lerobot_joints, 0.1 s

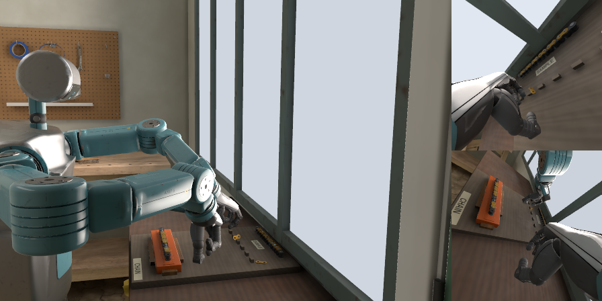R joints 107 72 -97 118 98 -52 -10, 469 -241 90, 0 0 -100, 58 82 0, 12, tips 18 28 106, 17 66 108, 6 43 74. L joints 110 0 -110 77 68 -93 97, 572 44 50, -10 26 -96, -92 -40 -1, 25, tips 16 -19 107, 17 -75 108, 7 -44 74. Torso joints 235. Base. Camera 310 -1067 445, 24 96 -13, 97 -24 1
{"right_j1.pos": 106.9, "right_j2.pos": 71.7, "right_j3.pos": -96.5, "right_j4.pos": 118.4, "right_j5.pos": 97.6, "right_j6.pos": -51.8, "right_j7.pos": -10.4, "right_grip.pos": 12, "right_thumb_x.pos": 17.8, "right_thumb_y.pos": 27.7, "right_thumb_z.pos": 106.5, "right_index_x.pos": 17.4, "right_index_y.pos": 65.8, "right_index_z.pos": 108.1, "right_middle_x.pos": 6.5, "right_middle_y.pos": 43.3, "right_middle_z.pos": 73.9, "left_j1.pos": 109.6, "left_j2.pos": 0.2, "left_j3.pos": -110.2, "left_j4.pos": 77.5, "left_j5.pos": 68.0, "left_j6.pos": -92.8, "left_j7.pos": 96.5, "left_grip.pos": 26, "left_thumb_x.pos": 16.2, "left_thumb_y.pos": -19.2, "left_thumb_z.pos": 106.6, "left_index_x.pos": 16.9, "left_index_y.pos": -74.7, "left_index_z.pos": 107.8, "left_middle_x.pos": 6.6, "left_middle_y.pos": -43.9, "left_middle_z.pos": 73.8, "t1.pos": 235.3, "forward.pos": 0.0, "left.pos": 0.0, "turn_left.pos": 0.0}

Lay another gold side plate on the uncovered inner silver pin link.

{"right_j1.pos": 107.3, "right_j2.pos": 71.9, "right_j3.pos": -96.3, "right_j4.pos": 118.6, "right_j5.pos": 97.8, "right_j6.pos": -52.2, "right_j7.pos": -10.2, "right_grip.pos": 12, "right_thumb_x.pos": 17.8, "right_thumb_y.pos": 27.2, "right_thumb_z.pos": 106.2, "right_index_x.pos": 17.3, "right_index_y.pos": 65.7, "right_index_z.pos": 108.1, "right_middle_x.pos": 5.7, "right_middle_y.pos": 43.2, "right_middle_z.pos": 73.8, "left_j1.pos": 105.4, "left_j2.pos": -5.1, "left_j3.pos": -108.9, "left_j4.pos": 60.4, "left_j5.pos": 65.3, "left_j6.pos": -95.6, "left_j7.pos": 88.6, "left_grip.pos": 26, "left_thumb_x.pos": 16.8, "left_thumb_y.pos": -18.7, "left_thumb_z.pos": 107.3, "left_index_x.pos": 16.9, "left_index_y.pos": -74.8, "left_index_z.pos": 107.7, "left_middle_x.pos": 6.6, "left_middle_y.pos": -43.7, "left_middle_z.pos": 73.4, "t1.pos": 232.8, "forward.pos": 0.0, "left.pos": 0.0, "turn_left.pos": 0.0}
